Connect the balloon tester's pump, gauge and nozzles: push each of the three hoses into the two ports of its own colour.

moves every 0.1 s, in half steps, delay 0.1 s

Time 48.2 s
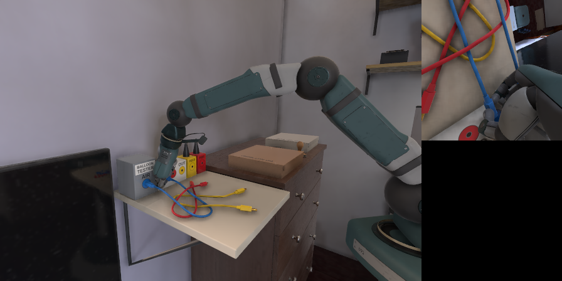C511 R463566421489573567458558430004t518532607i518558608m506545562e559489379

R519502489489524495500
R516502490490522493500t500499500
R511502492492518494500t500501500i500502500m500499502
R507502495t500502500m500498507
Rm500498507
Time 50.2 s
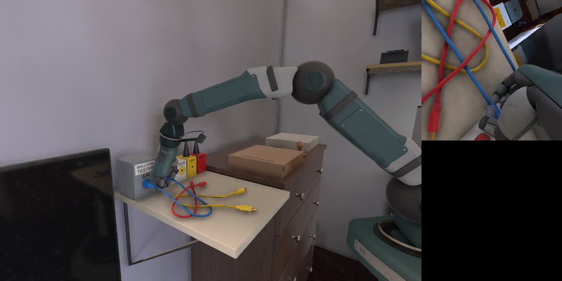C511 R466567419505578562450555433000t519537605i519554607m507543569e557491380

hold
Rm500500497
hold
hold
R488494510m500501498
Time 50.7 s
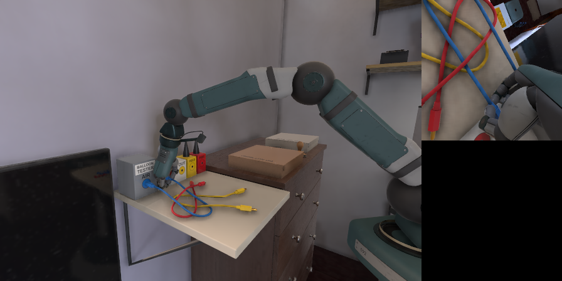C511 R466567419504578562450556433000t519537604i519554607m507544565e556492380

R496496505
R500496500
R503496499
R503498499
R501498498
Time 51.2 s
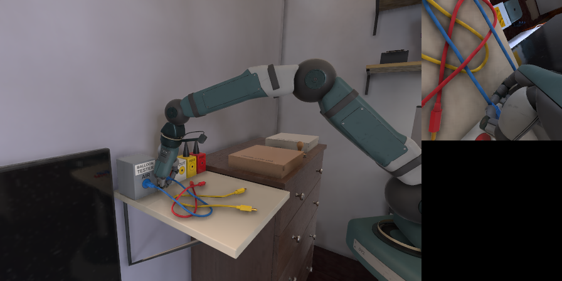C511 R466567419504578562449555434000t518538605i519554608m507545563e558490379

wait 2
Rt502513492i503485490
R500498500500502500500t501505497i501495495m500499505
Rt500495501i499506499m500501507
Rt500492502i499510500m500501508
R502496496t500492502i499510500m500500507
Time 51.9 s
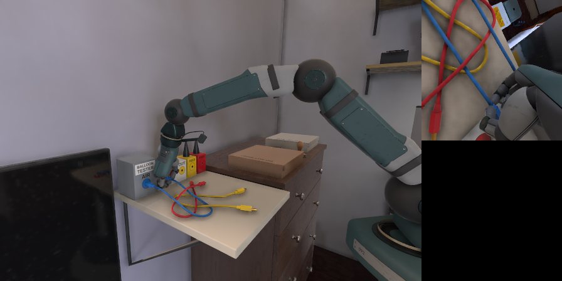C511 R466567419505579562449555434000t518537605i519556607m507544567e558490379

R506492492t500494501i499507501
R514480485500498500500t500498500i500502500
R522466477498500499500
R527458477494516499500i500499500
R531460482487536498500
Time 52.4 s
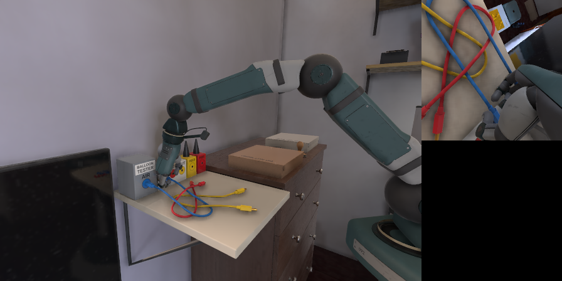C511 R469563416504579561449555434011t518529607i518566607m507544574e561487377

R531472491482564496500
R530486497476584495500
R529496501475596492500
R530498502477602493500
R532498502479604492500
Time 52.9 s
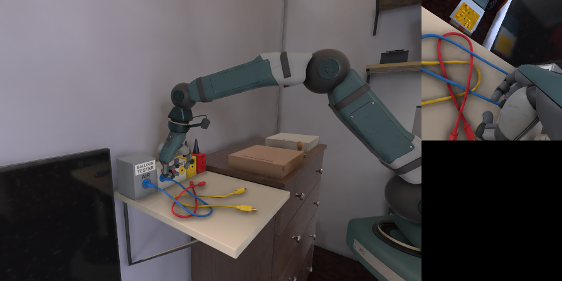C511 R478557413536586536420548464011t518529606i518565608m507544574e563485378

R533498501482604491500
R533500501482604491500
R533498501485606490500
R533498501487604489500
R532498498490604488500
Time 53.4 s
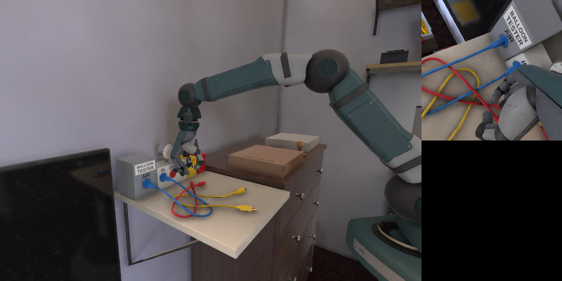C511 R487557411550584478423554534011t518529606i518565608m507544574e566484381

R531500500493604488500
R528502503495602487500
R519506507496602485500
R512510512499602484500
R505514516502602483500
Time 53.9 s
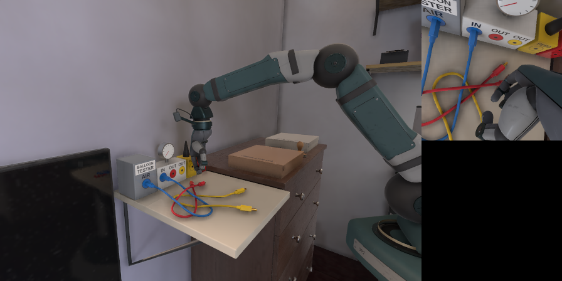C511 R493557410518578440484563576011t518529606i518565608m507544574e570481381

R503516517503600481500
R501516516505598480500
R501516516508596479500
R501516516511596478500
R499516515513594478500
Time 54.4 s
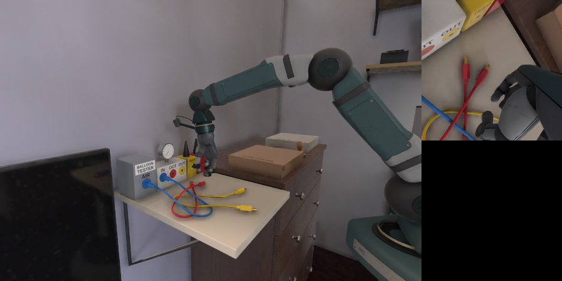C511 R493561414477580445558557559011t518529606i518565608m507544574e568483384

R497516514514594476500
R497516516517592475500
R498516517519588476500
R499516515519580476500
R499512511516562481500
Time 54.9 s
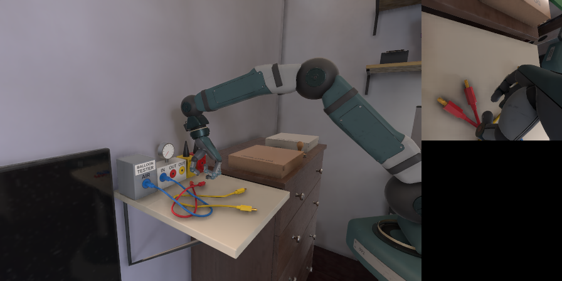C511 R492565420464592483593536500011t518529606i518565608m507544574e562489386

R498508508512542486500
R500502504505522494500
hold
hold
R500500500500500500500
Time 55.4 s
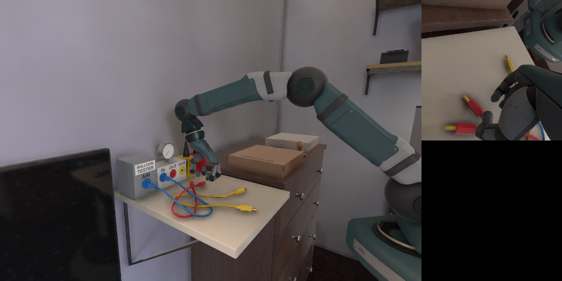C511 R492567423472596502592528471011t518529606i518565608m507544574e558493387

hold
R500502500
R496508503
R493518505
R490528506
R490534506
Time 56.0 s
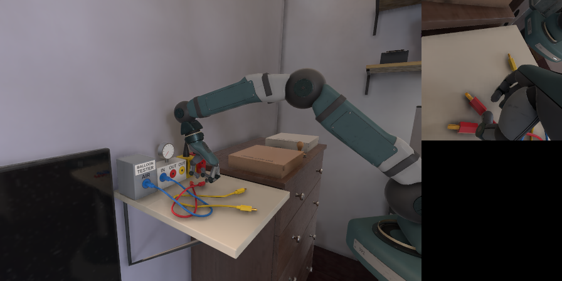C511 R491570424472596502592528471011t518529606i518565608m507544574e557494388

R493530505
R496522503
hold
hold
hold
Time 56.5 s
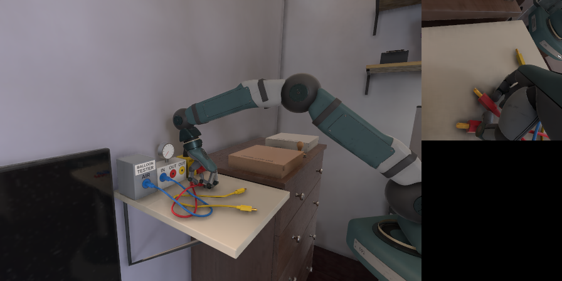C511 R490575424472596502592527471010t518529606i518564607m507544574e555497389

Rt500505500i500496501
hold
Ri501496501
Rt500502500i501495500
R499504502t500502500i501495500
Rt500500499i500497499
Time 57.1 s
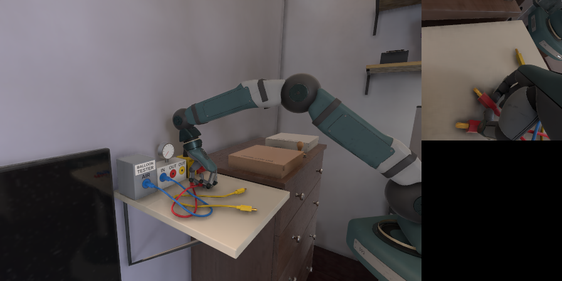C511 R490575424472596502592527471004t518533607i518560608m507544574e555497389

Rt500507495i501492495m500500498
Rt502514491i503487491m500500497
Rt502515491i503486491m500500497
Rt502516492i503485492m500500497
Rm500500497
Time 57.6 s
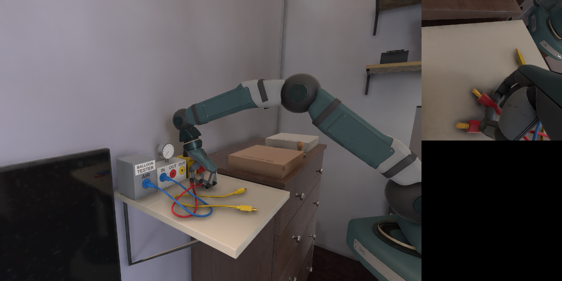C511 R490575424472596502592527471001t518535604i519557606m507544571e555497389

Rm500500497
Rm500500497
R499502502
R500496500500496504500m500500497
R500488500498488508500
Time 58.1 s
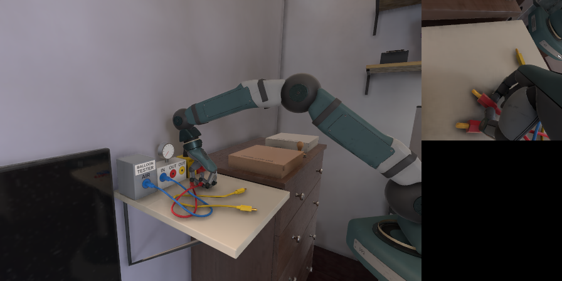C511 R490575424472596502592527471000t518535605i519557607m507544567e555497389

R504478497499476515500i503485491m500500497
R503470495497464523500
R499472493498450530500
R494480495501440534500
R490486493505432536500m500501499
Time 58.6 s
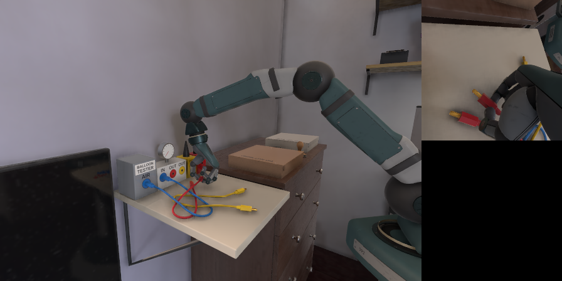C511 R490569423458590492591542493000t518535605i519557607m507544563e562489386

R488488492509428536500
R485492495514426531500
R480496499514426527500
R471500504515426519500
R465500507515428514500
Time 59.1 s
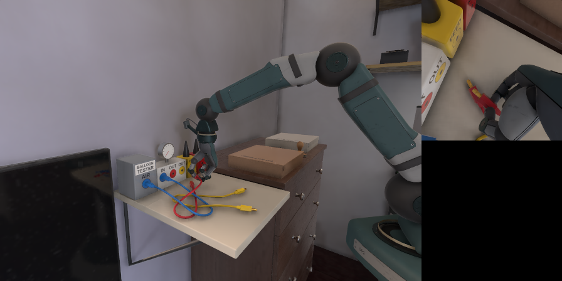C511 R486567421447578467562562548001t518535605i519557607m507545563e572481382

R464504509515436510500
R468506511513450506500
R476506508507468504500
R483504507504484502500
R494502504502494501500
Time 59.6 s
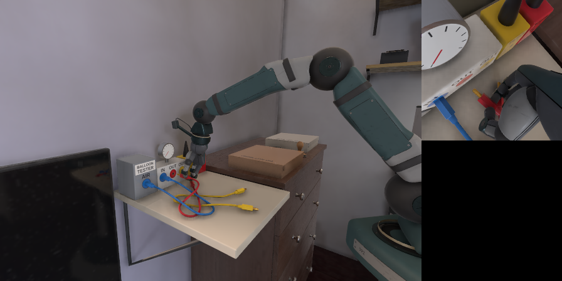C511 R478568422462579452525559577001t518535605i519557607m507545563e569483384

R499500502
hold
hold
R496498500496512498500
R492498498492522494500
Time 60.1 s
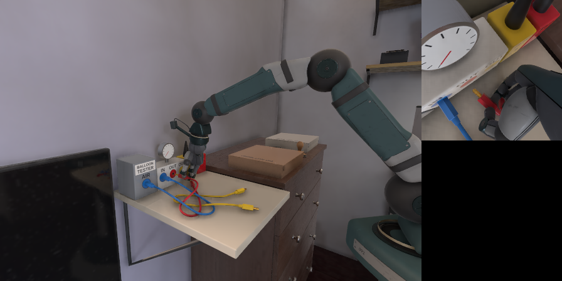C511 R477568423462579452524558578001t518535605i519557607m507545563e568484384

R487498498491528491500
R487498500491528491500
R487498503494520495500
R488498505
R490500506
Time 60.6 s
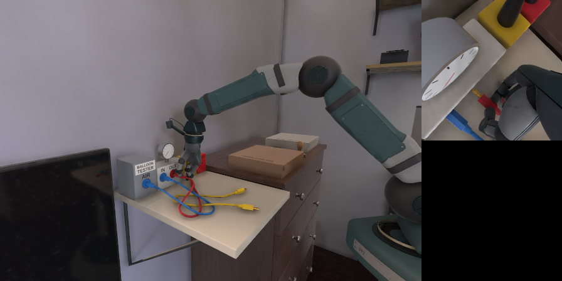C511 R474567423457579455542561567001t518535605i519557607m507545563e564487385

R493500505500500500500
hold
hold
hold
R497500501502506505500
R495500502505510512500
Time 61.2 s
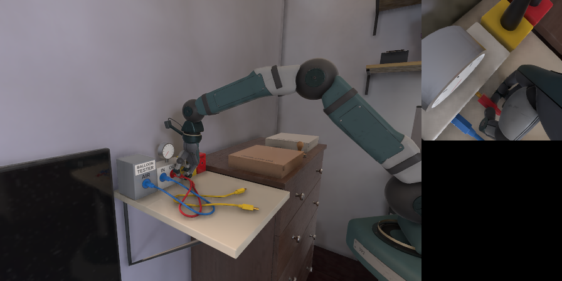C511 R473567424457579455543561567001t518535605i519557607m507545563e563488386

R493498505506512514500
R490498506505510513500
R487498509
R484498510
R483496512
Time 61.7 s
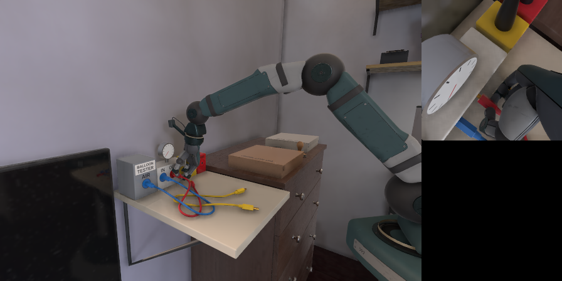C511 R471567425447576462542563565001t517535605i518557607m507545563e565486385

R480496513t504514493i504484490
hold
Rt503515492
R488498507
hold
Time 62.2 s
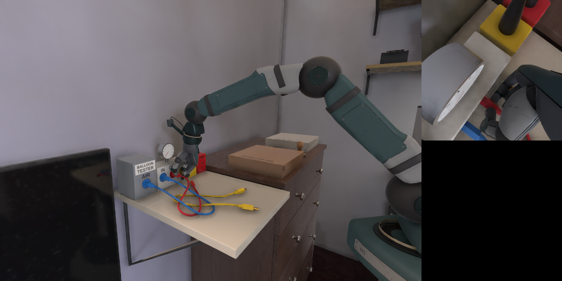C511 R470567426447576462543563565001t516536605i518558608m507545563e564487386

R488498505
R497498501
R504500495
R504500495
hold
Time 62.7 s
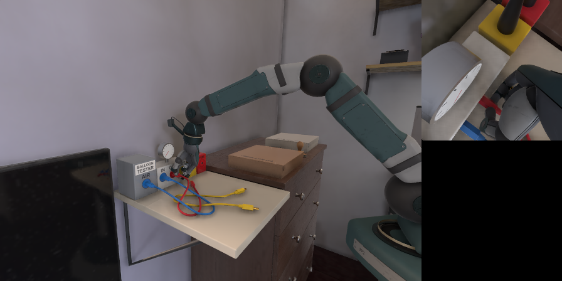C511 R470567426446575462542563565001t517536605i518557608m507545563e565487385

hold
Rt501511494i502488493
Rt500504498i501495498
Rt500499500i500501500
Rt500497501i500503500
R504498497t500495500i500504499
R509496495t499491501i499509499m500499505
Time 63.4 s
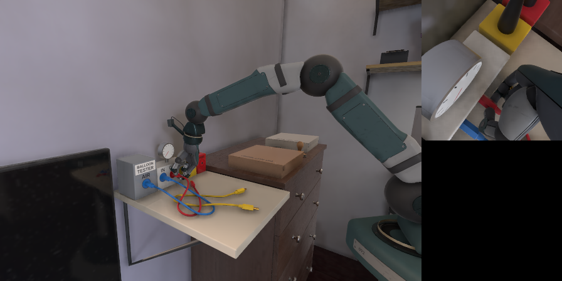C511 R470567426447575462542563565003t518534605i518560608m507545563e565486385

R518490491t500493501i499509500m500499506
R529482487t500497500i499505500m500500506
R533470483502494501500i499500500m499500506
R534462481504486502500i500499500m499500505
R529468485510466503500i500499500m500499504
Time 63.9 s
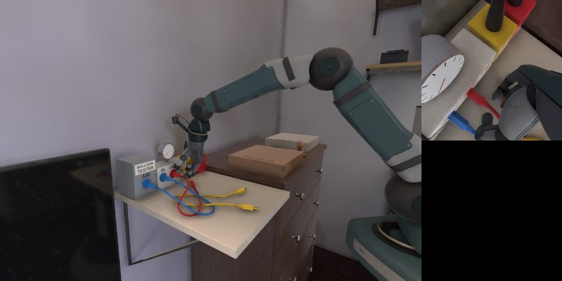C511 R475563423447575462541563566015t517526606i517569607m507544570e570482382

R523482494516446503500
R515500501523428503500t500500501
R510512503529418501500m500500501
R507518504530412497500
R505520503531412495500
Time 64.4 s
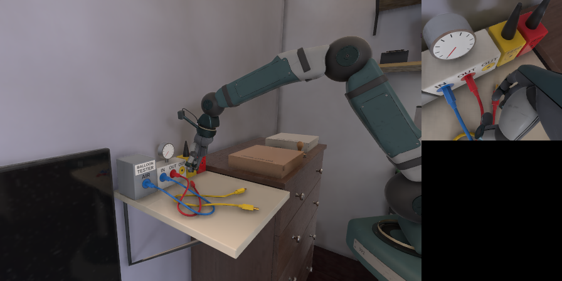C511 R481560421467582453501551586014t517526606i517568607m507543574e576478380

R505520503530414493500
R504516500530420493500
R504512500523438494500
R503508499515458496500
R500506500508478497500
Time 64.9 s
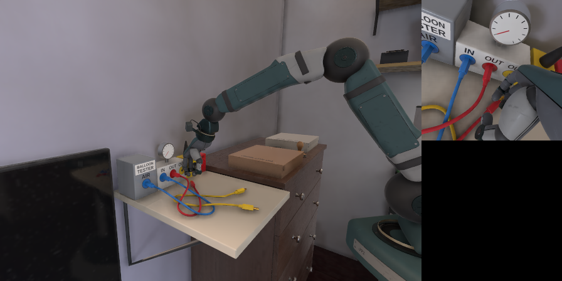C511 R484565422503593465443531576014t517526607i517568607m506543574e575478381

hold
R500500500
hold
R500502500
R496514498
R495528497
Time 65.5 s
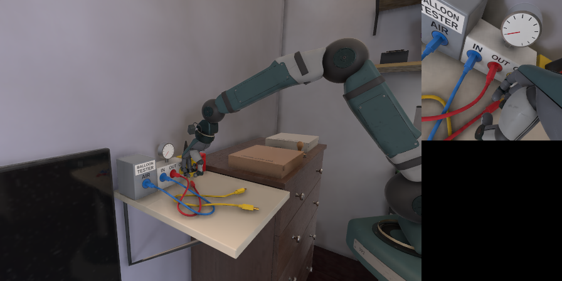C511 R484566422507595468436529571014t517526607i517568607m506543574e575479381

R496538498500498500500
R501536503503496499500
R513524506505488498500
R524512510511478496500
R530504512520460496500
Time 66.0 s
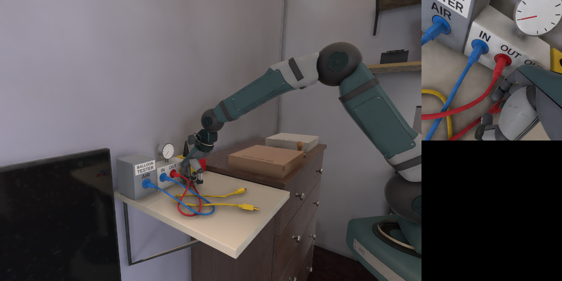C511 R484574423509595470434528569014t517526607i517568607m506543574e573480382

R528502511528444498500
R525502512536434500500
R524502510540434500500
R522502511543438503500
R519504507545446509500
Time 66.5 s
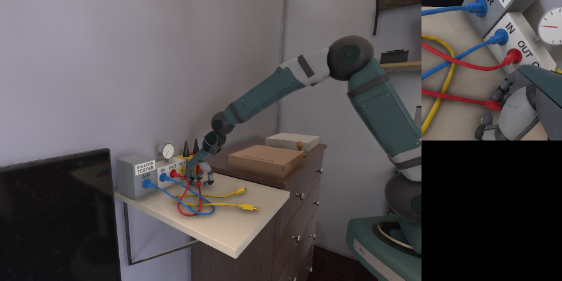C511 R492575427517598502408515537014t517526607i517568607m506543574e578477380

R515504505541458511500
R512502504533468510500
R505502503520482505500
R502502501
hold
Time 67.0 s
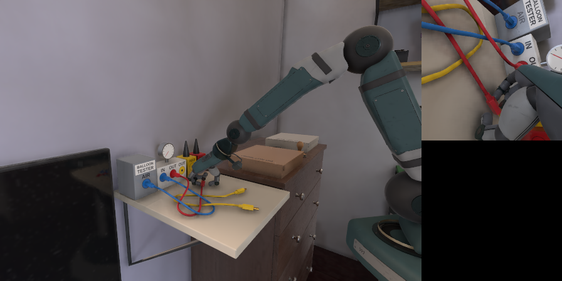C511 R494575429504593536400502506014t517526607i517568607m506543574e584474377

hold
hold
hold
R496502500501500503500t500505500i500495501
R492506498
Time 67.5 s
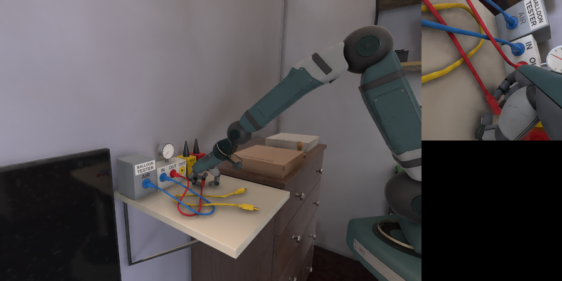C511 R494575429504593537400502505014t517526607i517568607m506543574e584474377

R492506498501498503500i501495500
Ri501495500
Ri500495500
Rt500502500
Rt500503500i500496501
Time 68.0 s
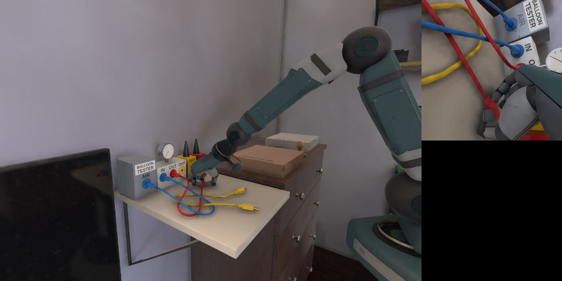C511 R493575429501593538400500505005t517531607i518560607m506543574e583474377

Rt500501499i500498499
Rt501508496i501492496m500500497
Rt502514492i503487492
Rt502516491i503485491m500500497
Rt502515492i503484491m500500497
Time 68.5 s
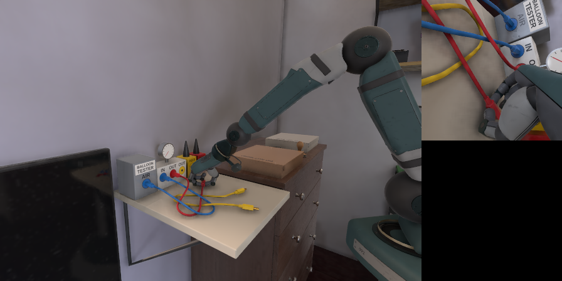C511 R493576429501593538400500505001t517534605i518558607m507543572e583474377

Rm500500497
R504500502m500500497
R505496503501500498500m500500497
R508486511503498495500t502514493m500500497
R513474520504494488500t502510496i501488493m500500497
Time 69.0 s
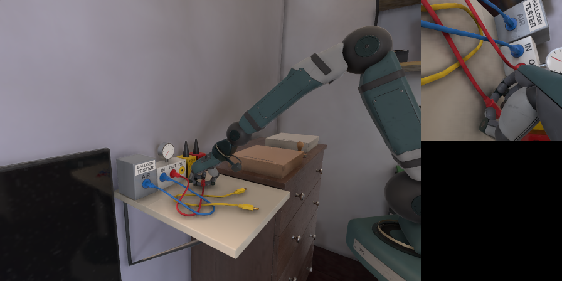C511 R493575429502593538400500505000t517535605i519557607m507543568e584474377

R517470533503490477500t502506498i501492496m500500497
R523472545502484465500t502505499m500500497
R522476555502476456500t502505498m500501498
R520482559501466453500t502506497i499492495
R514486558499458453500t501507496i500491494m500501499
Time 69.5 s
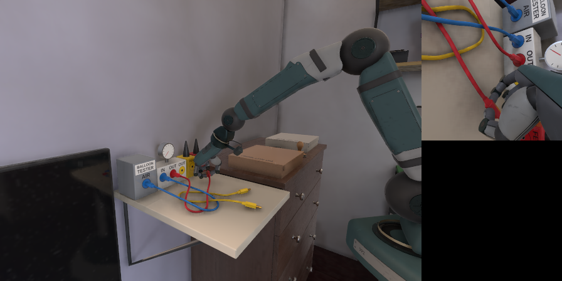C511 R498569438518589541403523493001t518534606i520557608m507544563e583475379

R507490553498450454500t501509495i501489493m500501500
R499494547496452462500t501511495i502488493
R496498540494460471500t501513494i503487491
R496498531494472479500i503486491
R497500521497482487500t501509496i502490493m500500499
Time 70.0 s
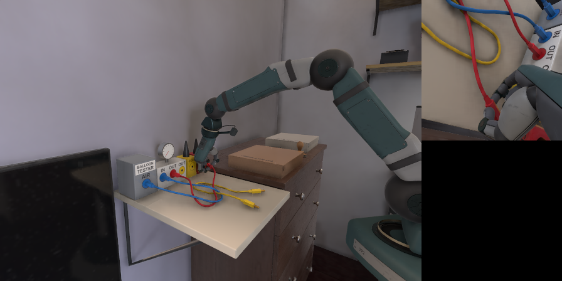C511 R500566451531581549426553458001t518535605i518557608m507545563e572484390

R499500511t500505498i501492496
hold
R502500501500500500500
Ri502492495m500500501
R500500500
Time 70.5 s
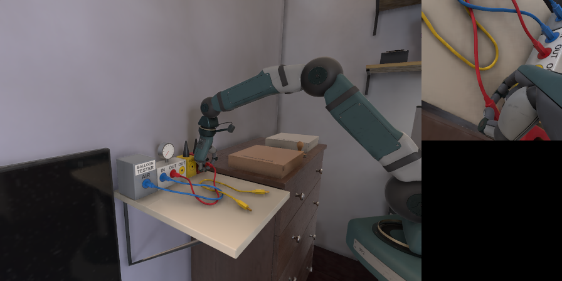C511 R500566454531580551433556452002t519534606i518557608m507545562e569486393

R499500502500498500500
R499502502501488498500
R502504505504476497500
R503504508504464495500
R502504510505456494500
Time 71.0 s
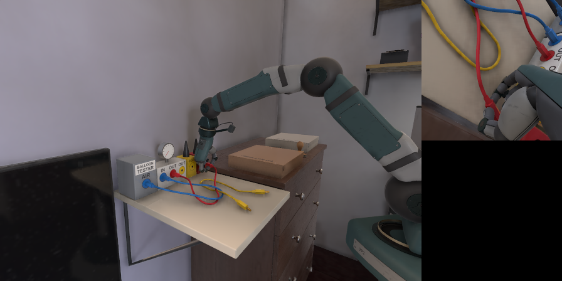C511 R499566455528579554438558447002t519534606i519557608m507545563e569487393

R501506512506452492500
R500506513505454494500
R498504513504466495500
R497502510504480497500
R497500505
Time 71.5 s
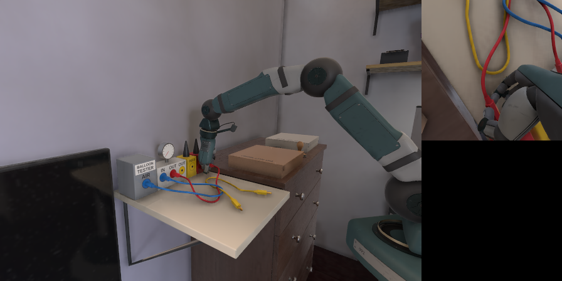C511 R499567458510576565464563432002t519534606i519557608m507545563e569487393

R499498502500498500500
Rt500508497i502490493
Rt500509496i502489492
Rt500511495i501487491
Rt501513494i500486491
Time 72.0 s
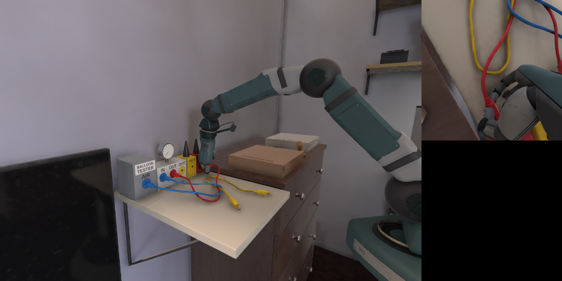C511 R498567459508575566467564431002t519534606i522557607m507545563e569487393

Rt501514494i499486491
Rt502515493i501484489
R500500500504500506500
R499498502507502512500
R499496502510504516500t501511495i503487491m500500499
